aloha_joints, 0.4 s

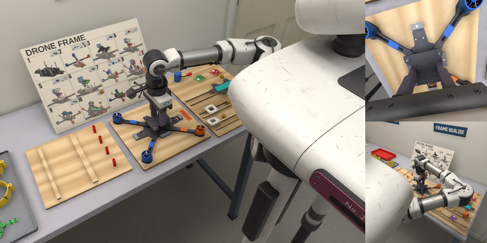R joints 45 95 -84 123 -83 92 -13, 627 114 61, 0 0 -100, 100 1 0, 47. Torso joints 601. Base. Camera -48 486 800, 58 -41 -70, -56 -83 2
[0.792, 1.655, -1.466, 2.142, -1.444, 1.613, -0.224, 0.43, 0.601, 0.000, 0.000, 0.000]

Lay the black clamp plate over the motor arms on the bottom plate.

[0.793, 1.643, -1.490, 2.146, -1.467, 1.599, -0.225, 0.34, 0.601, 0.000, 0.000, 0.000]
